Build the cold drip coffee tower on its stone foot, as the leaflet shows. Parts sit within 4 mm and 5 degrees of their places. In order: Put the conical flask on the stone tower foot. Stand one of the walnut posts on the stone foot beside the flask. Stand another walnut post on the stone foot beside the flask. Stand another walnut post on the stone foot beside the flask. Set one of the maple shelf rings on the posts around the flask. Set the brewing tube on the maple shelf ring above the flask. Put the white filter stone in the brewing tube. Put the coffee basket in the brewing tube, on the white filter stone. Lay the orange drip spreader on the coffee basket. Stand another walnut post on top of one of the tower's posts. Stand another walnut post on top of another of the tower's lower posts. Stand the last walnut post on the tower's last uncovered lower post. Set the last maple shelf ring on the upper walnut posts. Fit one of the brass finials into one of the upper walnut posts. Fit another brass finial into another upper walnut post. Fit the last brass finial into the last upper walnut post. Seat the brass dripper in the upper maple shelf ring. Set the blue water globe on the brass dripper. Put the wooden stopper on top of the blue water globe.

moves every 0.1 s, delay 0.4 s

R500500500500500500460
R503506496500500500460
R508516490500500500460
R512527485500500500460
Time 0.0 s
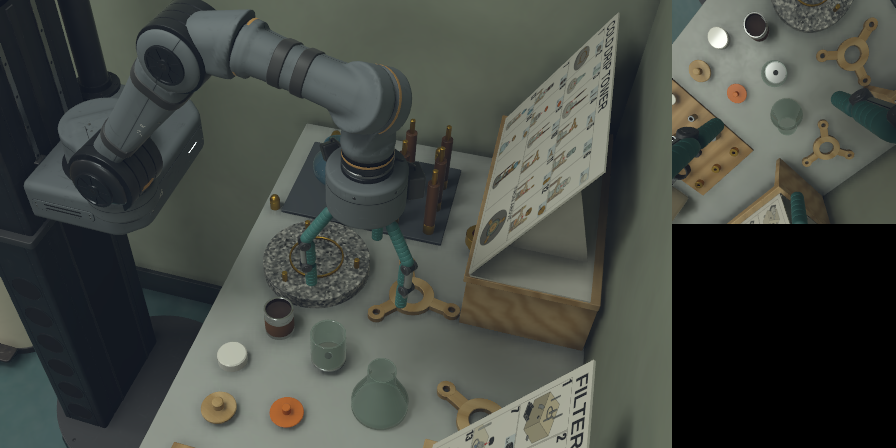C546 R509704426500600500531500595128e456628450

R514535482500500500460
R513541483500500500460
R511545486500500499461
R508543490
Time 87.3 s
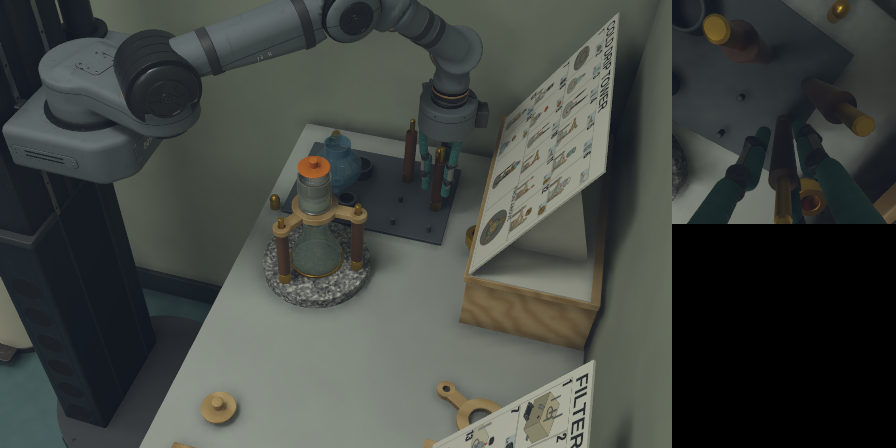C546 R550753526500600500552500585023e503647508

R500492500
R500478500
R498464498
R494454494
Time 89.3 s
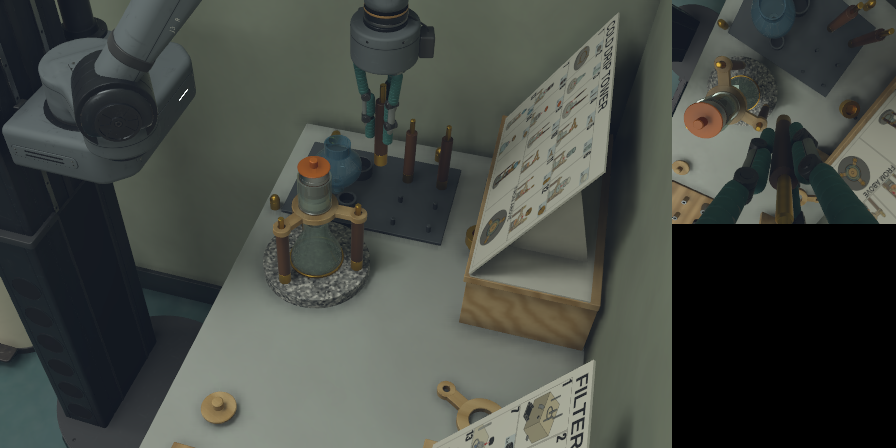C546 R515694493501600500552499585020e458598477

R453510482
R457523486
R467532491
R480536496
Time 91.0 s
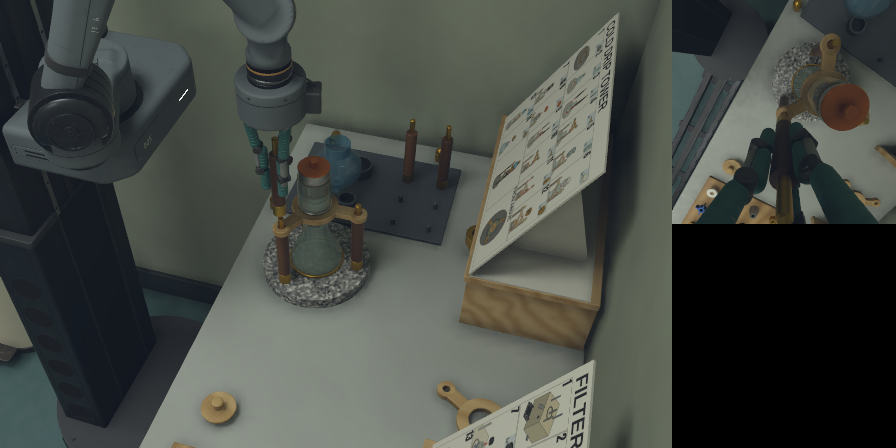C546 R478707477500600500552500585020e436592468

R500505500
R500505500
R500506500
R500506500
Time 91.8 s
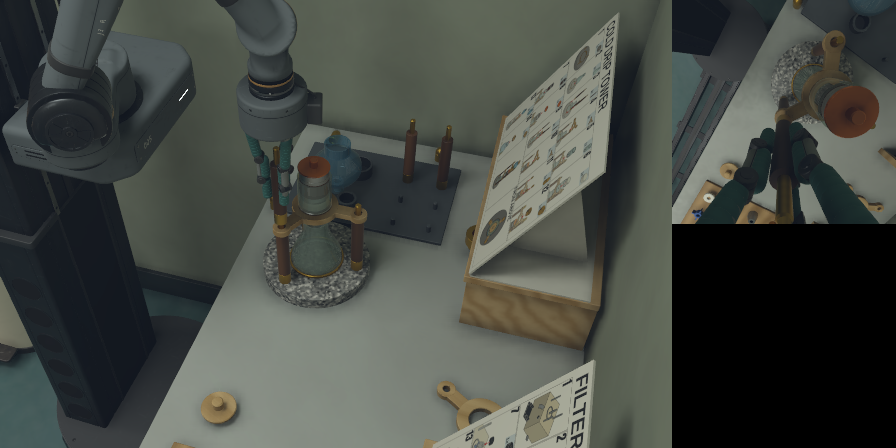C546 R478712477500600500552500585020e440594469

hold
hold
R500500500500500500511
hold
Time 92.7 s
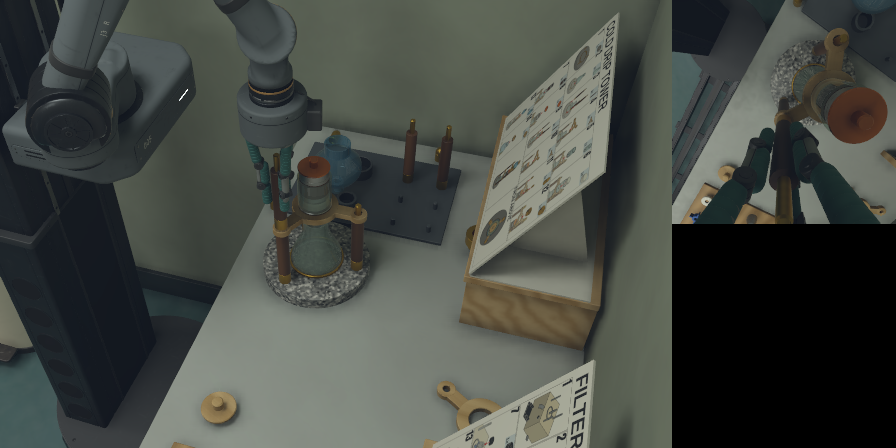C546 R478714477500600500552500585029e441595469

hold
R500485500500500500506
R500469500
R500456500
R499450500
R501453500
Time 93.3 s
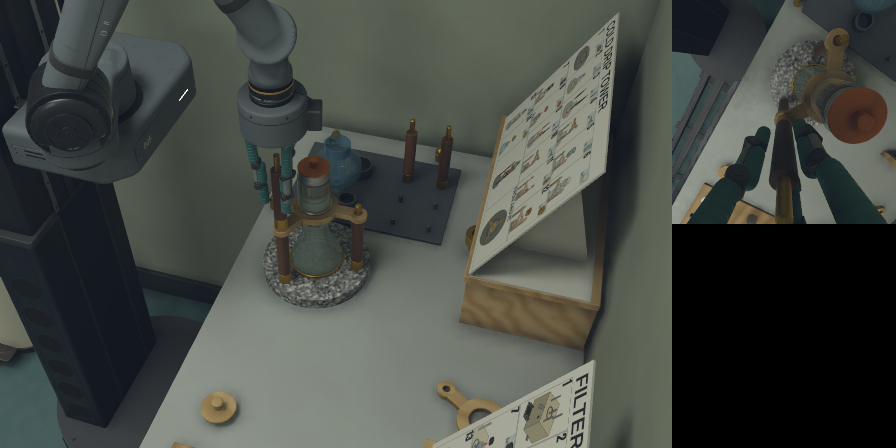C546 R478712477500600500552500585032e439594469

R503463503
R511478513
R520492523
R529502534
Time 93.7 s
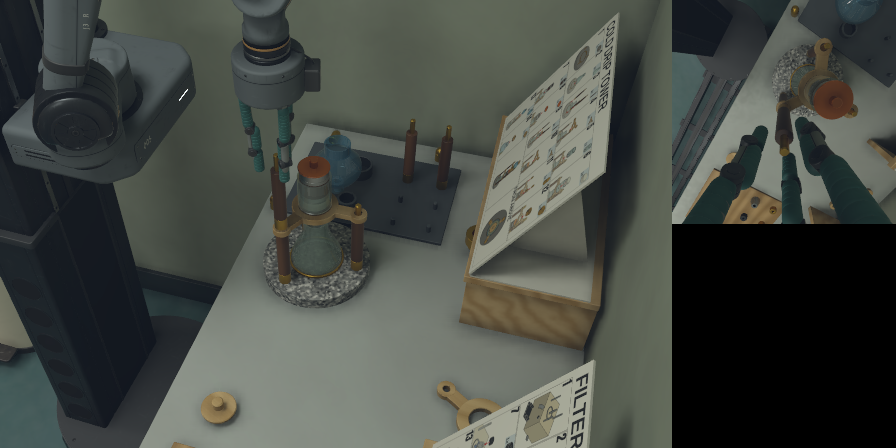C546 R478692477501600500552499585038e427589466

R534508540
R535511542
R535513541e539514524
R535514541
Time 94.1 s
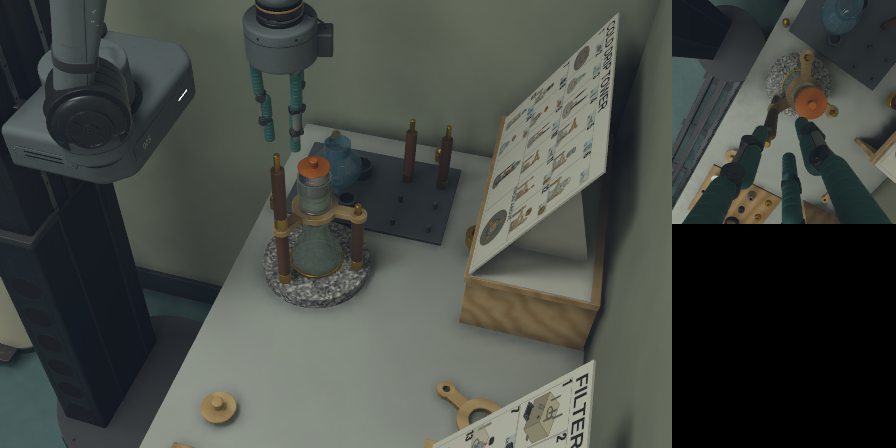C546 R486687486500600500552500585038e434589470

R534515541
R535517541
R535519541
R534519540
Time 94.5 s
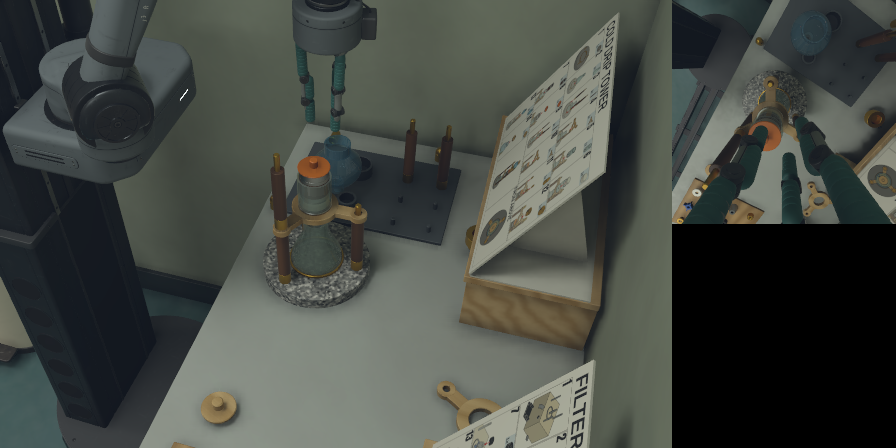C546 R501692504499600499552501585038e452595481

R534520539
R534522539
R534525539
R532527537
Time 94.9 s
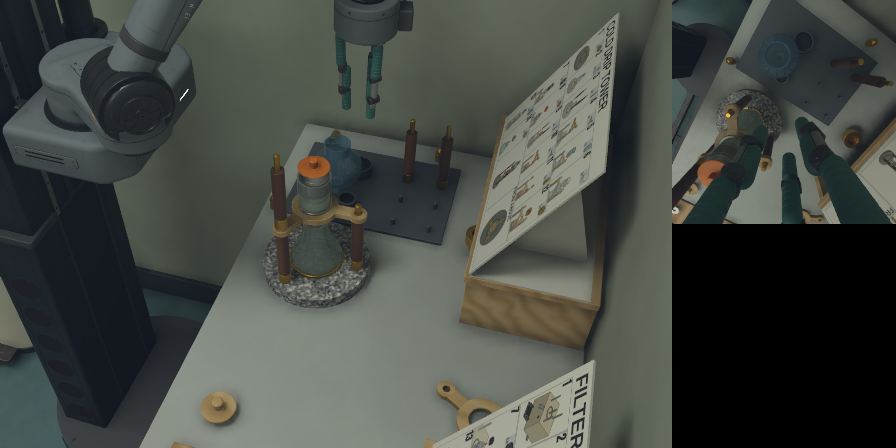C546 R515700521499600499552501585038e469603495

R530530534
R524532527
R517532519e516529516
R510523510
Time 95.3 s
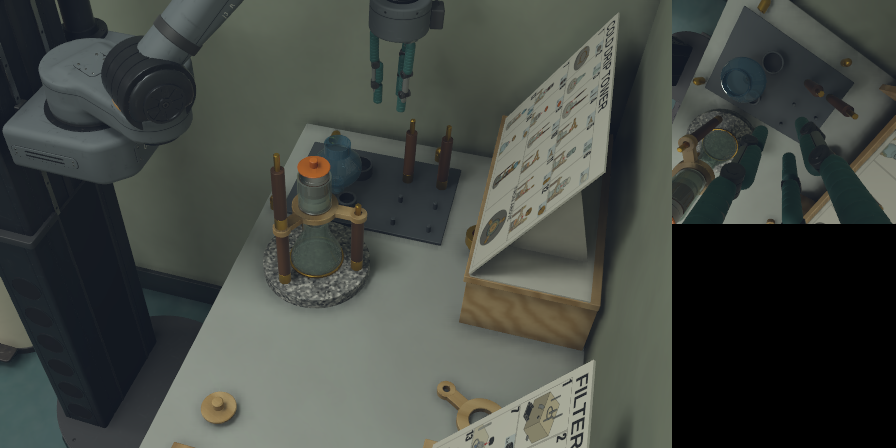C546 R531712539499600499552501585038e484615509

R504512502
hold
hold
hold
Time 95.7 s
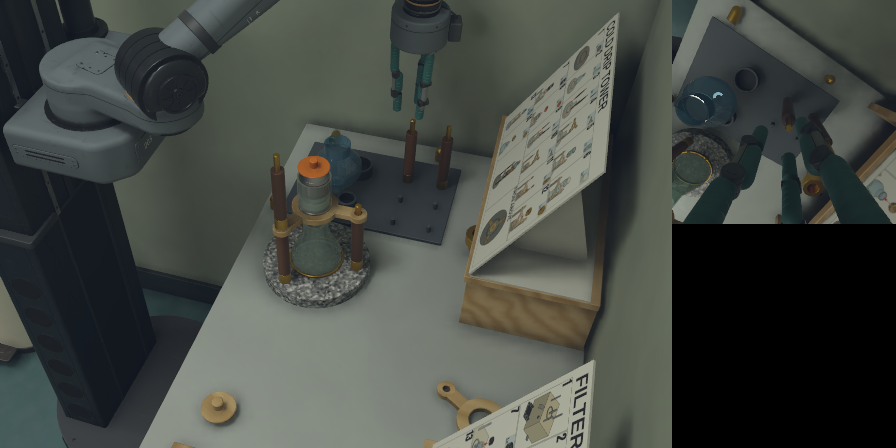C546 R537724546499600499552501585038e492627517

R500509500
R500519500
R501527500
R502529500
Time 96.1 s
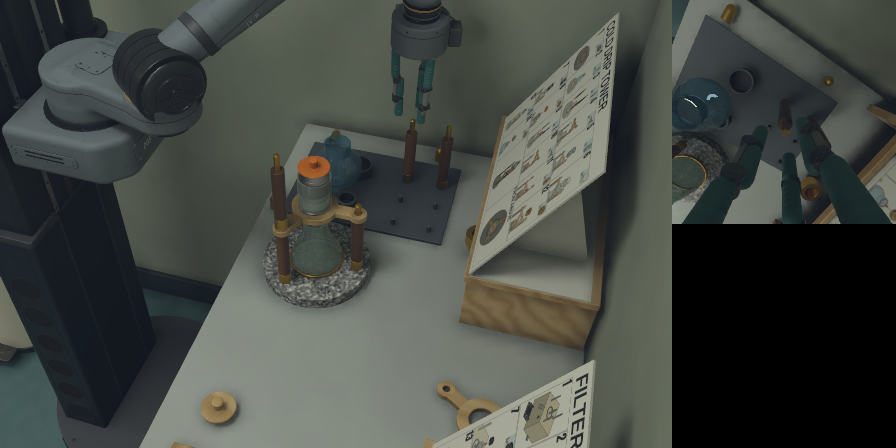C546 R537725546500600500552500585038e492627517

R501531500
R500531500
R500531500
R500529500
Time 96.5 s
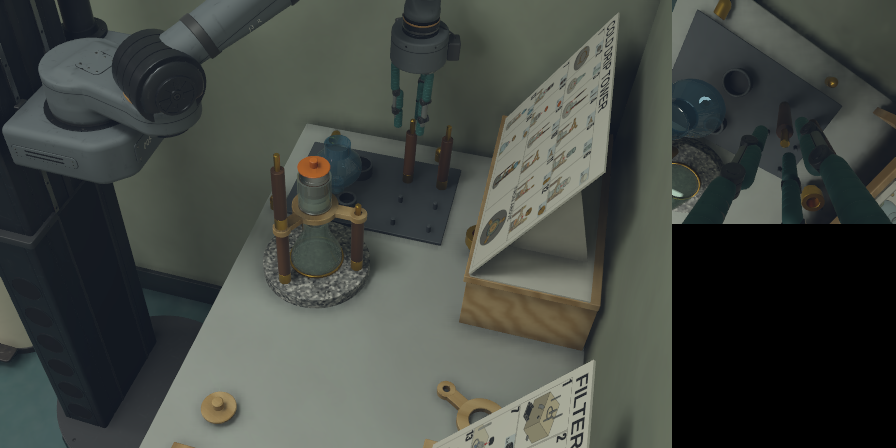C546 R537735546500600500552500585038e494633518

R500523500
R500516500
R500509500
hold
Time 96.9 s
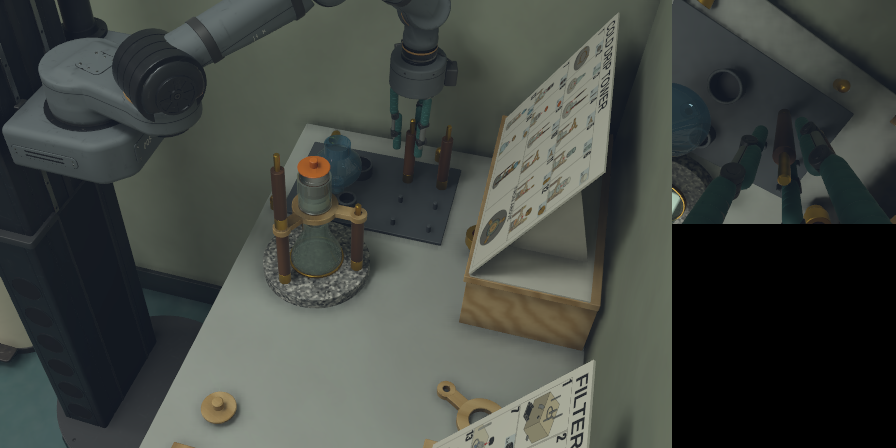C546 R537750546500600500552501585038e496641520

hold
hold
R500500500500500500477
hold
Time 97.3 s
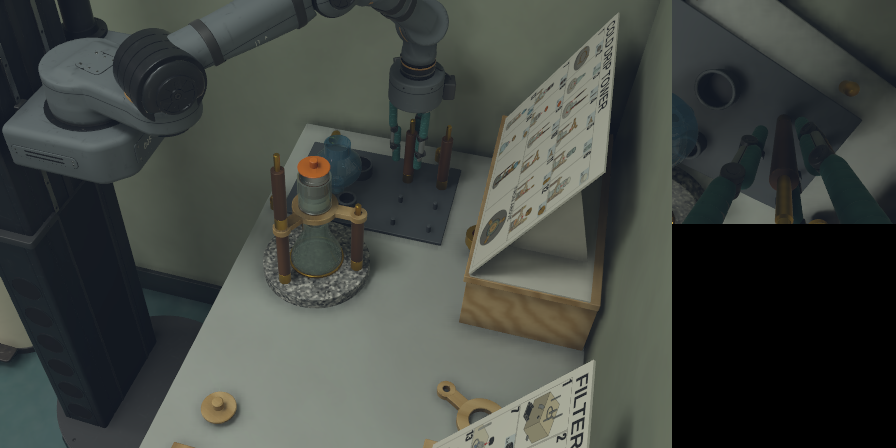C546 R538753546500600500552500585037e497644521

hold
hold
hold
hold
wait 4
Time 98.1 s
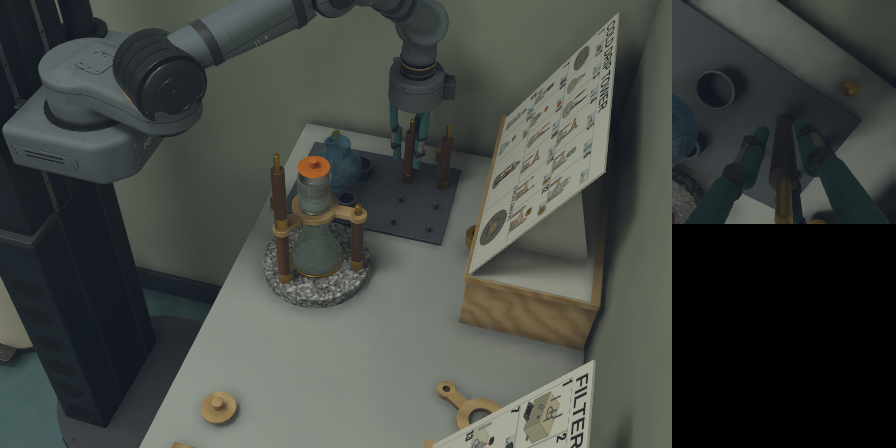C546 R538753546500600500552500585024e497644521

R500500500500500500492
hold
R500492500
R500479500
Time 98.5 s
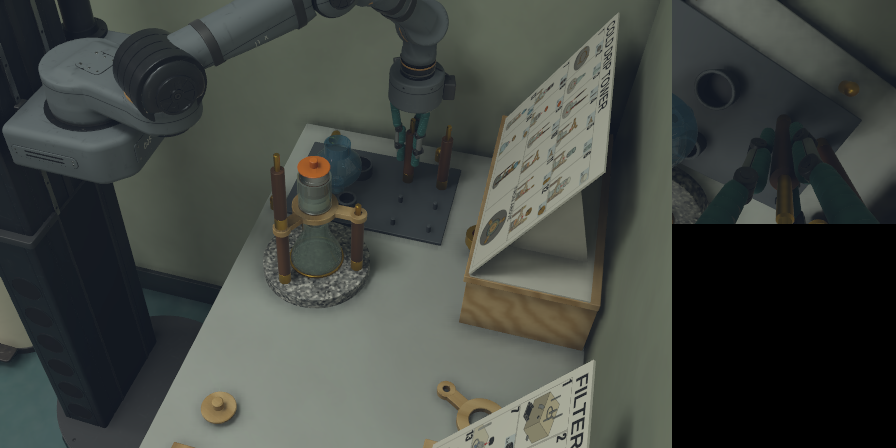C546 R538753546500600500552500585020e497644521

R498466496
R495459489
R491458480
R487460471
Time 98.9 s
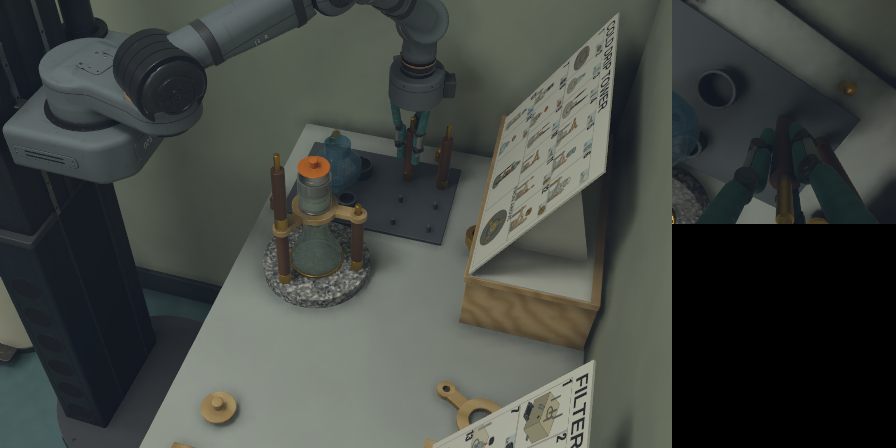C546 R538747546501600500552500585020e496641520

R484464465e481471471
R483468462
R482470460
R482472459
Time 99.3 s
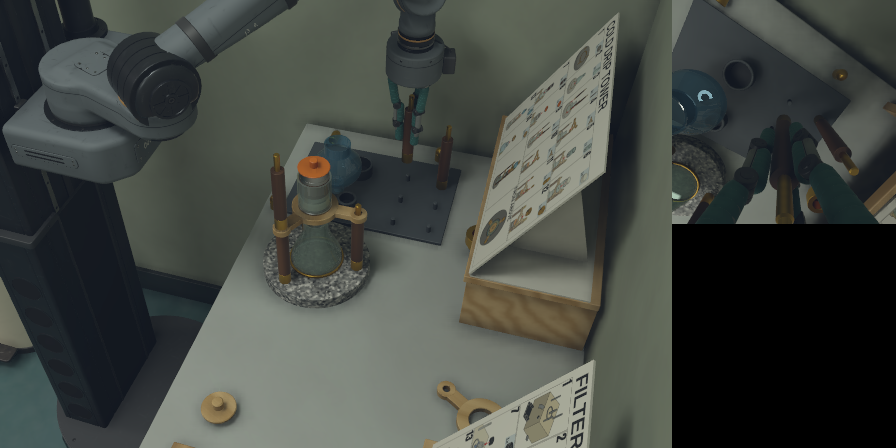C546 R533729537501600500552499585020e490627512

R481474457
R481476457
R481477456
R480479456
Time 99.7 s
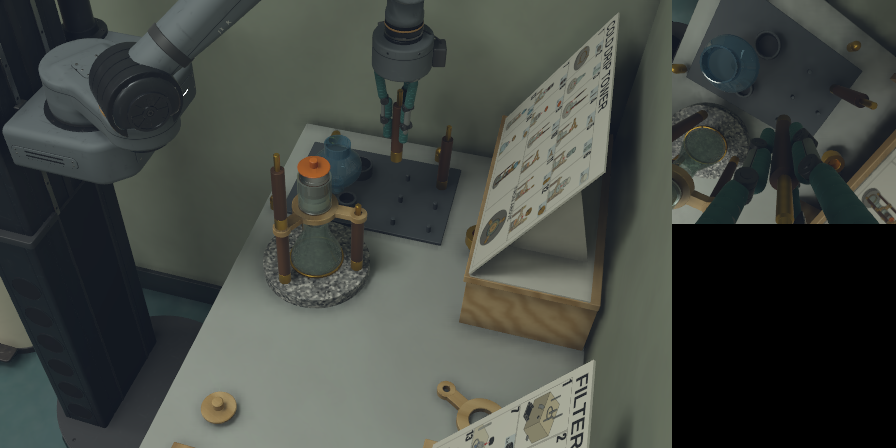C546 R526717519501600500552499585020e480615498

R480482455
R480484455
R482490460
R486499469
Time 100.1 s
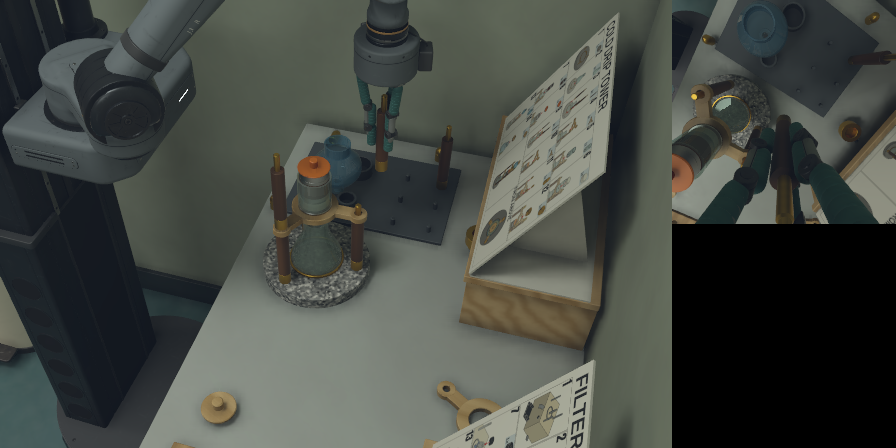C546 R518708503501600500552499585020e469605485

R492506481
R498509493
R500507499
R500503500
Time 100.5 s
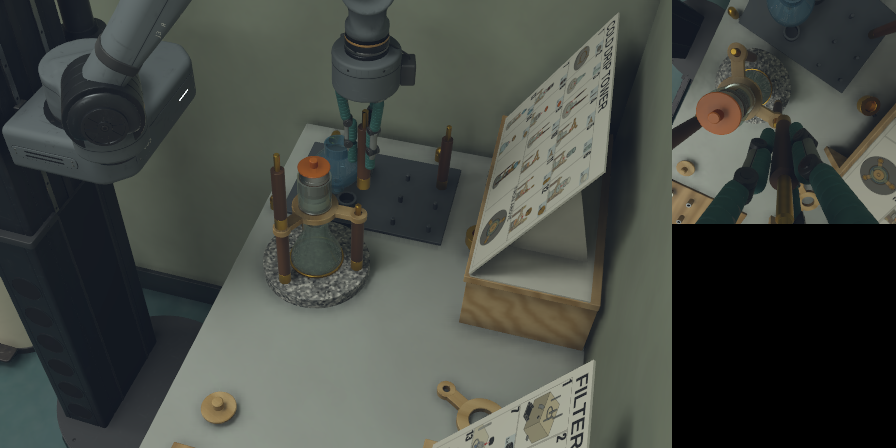C546 R510704485501600500552499585020e460600475

hold
hold
hold
R500501500
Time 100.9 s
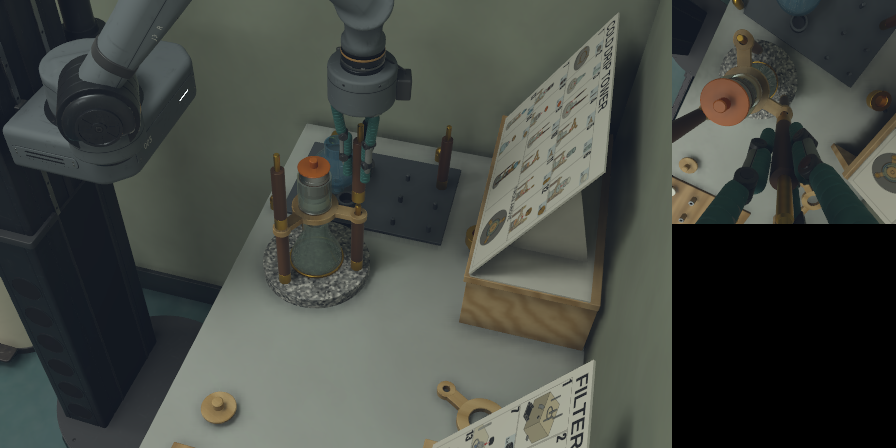C546 R510707484500600500552500585020e461601474

R500503500
R500505500
R500506500
R500506500
R500506500
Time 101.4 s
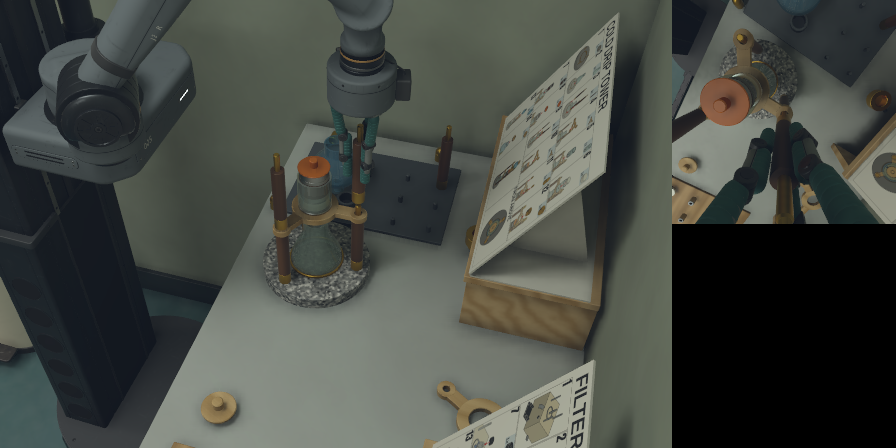C546 R510707484500600500552500585020e461601474

R500505500
R500505500
R500505500
R500505500
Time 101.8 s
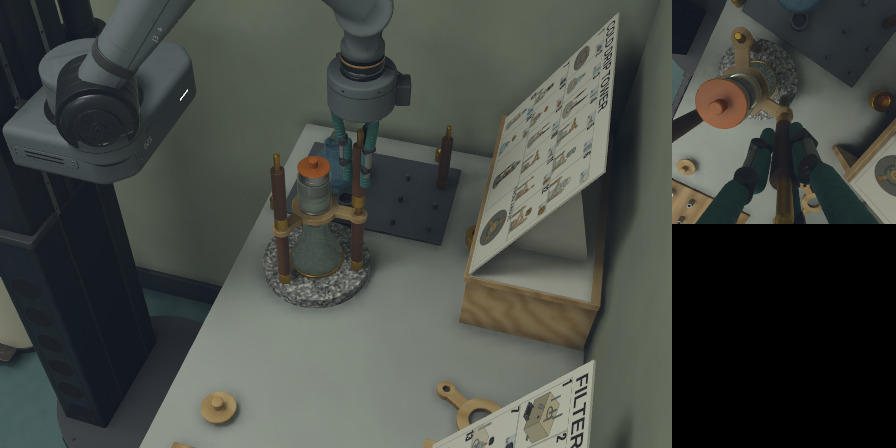C546 R510710484500600500552500585020e462602475

R500506500
R500506500
R500505500
R500503500
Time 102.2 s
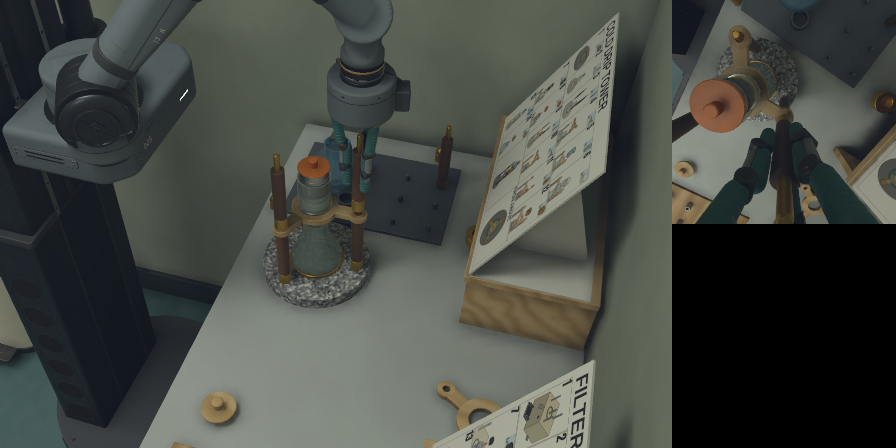C546 R510712484500600500552500585020e463603475

hold
hold
R500500500500500500511
hold
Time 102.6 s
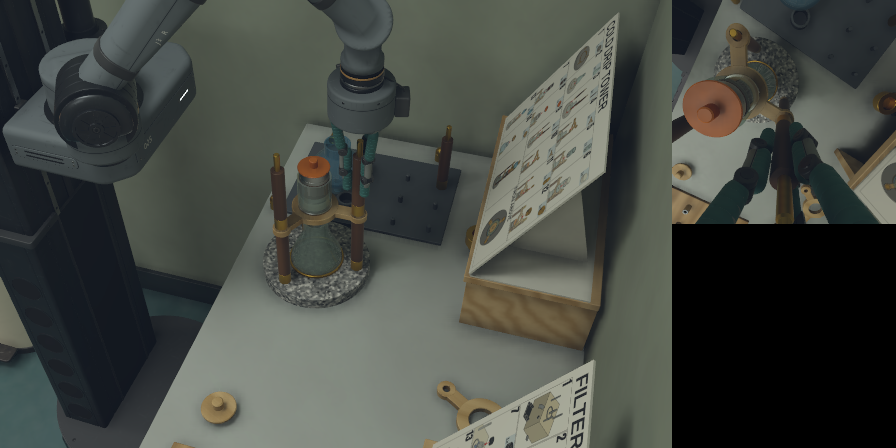C546 R510715484500600500552500585020e464604475

hold
hold
hold
hold
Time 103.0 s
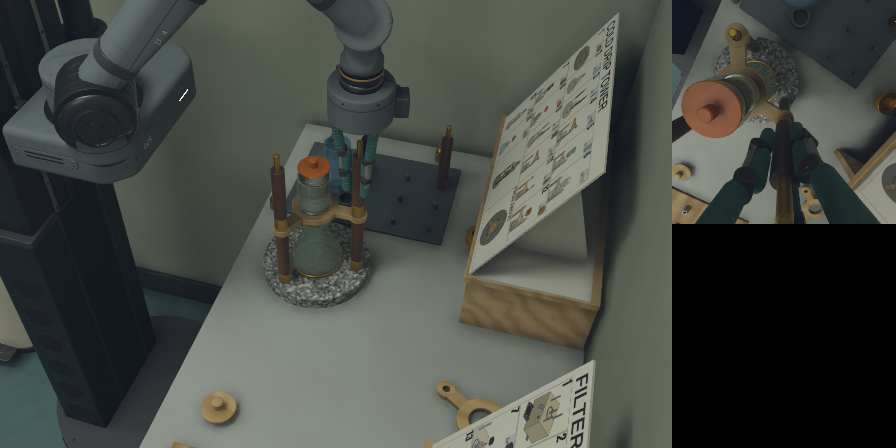C546 R510715484500600500552500585030e464604475

R500486500500500500506
R500470500
R500457500
R500452500
R500455500
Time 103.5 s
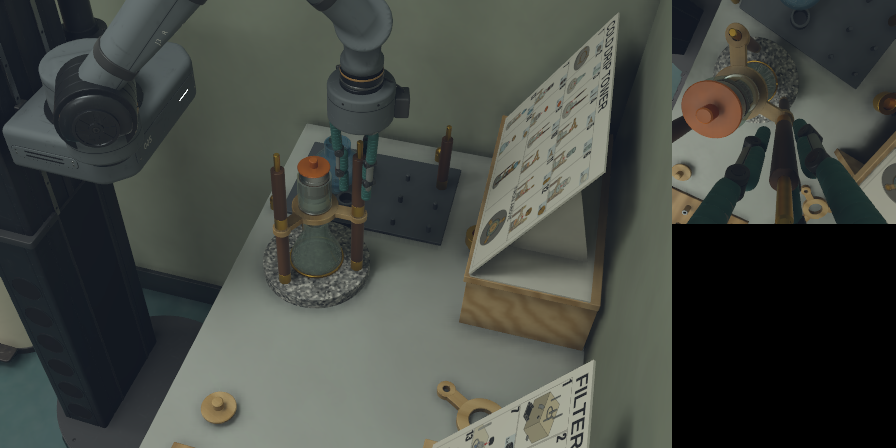C546 R510712484500600500552500585033e463603475

R501462502
R507476510
R515490519e514506510
R524502530e526512517
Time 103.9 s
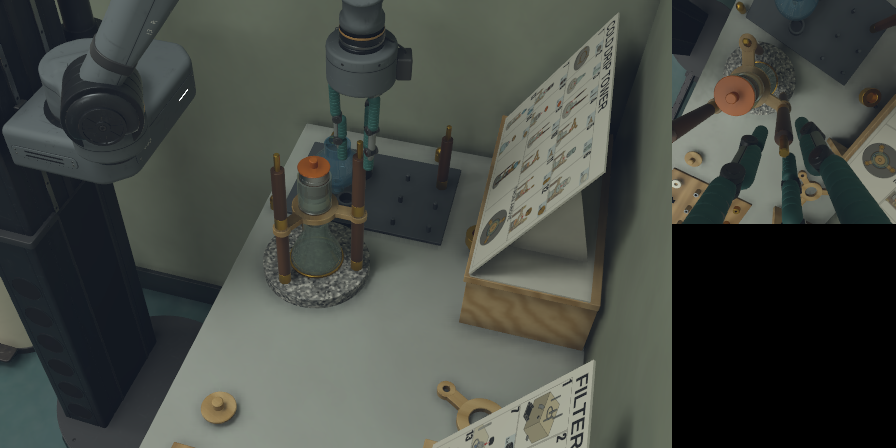C546 R510693484501600500552499585038e456597473

R529509538e532514523
R531514541e534516526
R531517541
R531519540
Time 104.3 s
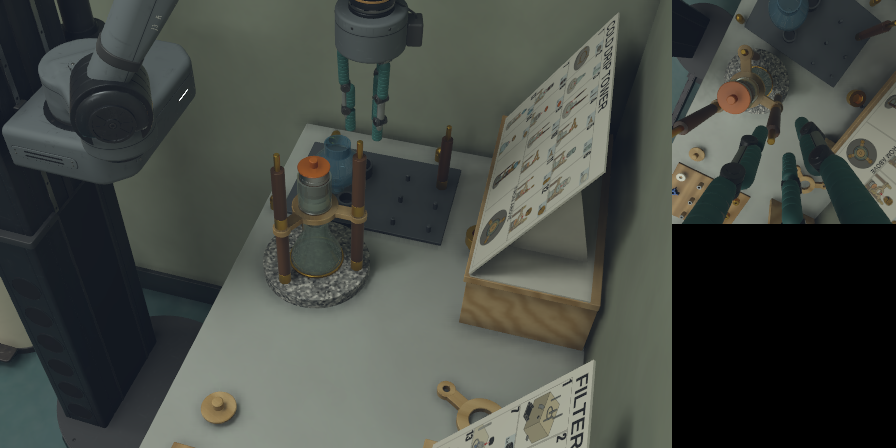C546 R517687494500600500552500585038e460598478

R531520540
R530522540
R530523539
R530525537
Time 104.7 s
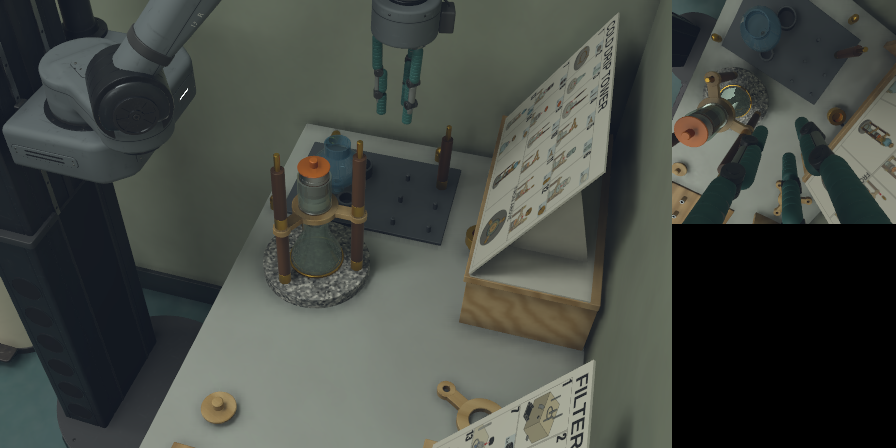C546 R529694509499600500552501585038e476606490

R529527537
R528531535
R526533532
R520535525
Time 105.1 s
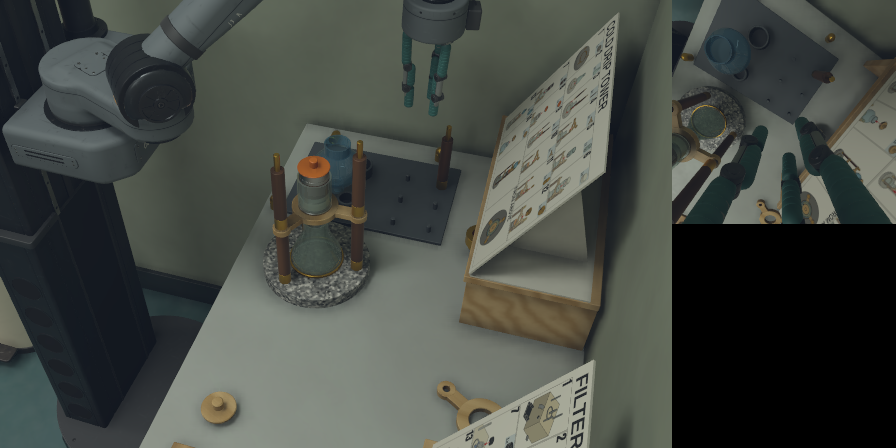C546 R543705528499600500552501585038e490617503

R514534517
R507524508
R503512502
hold
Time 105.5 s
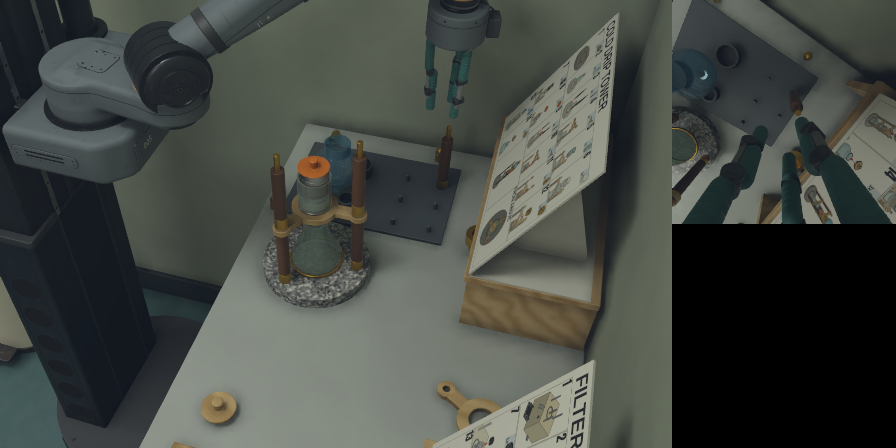C546 R552718539499600499552501585038e501630516

hold
hold
hold
R500509500
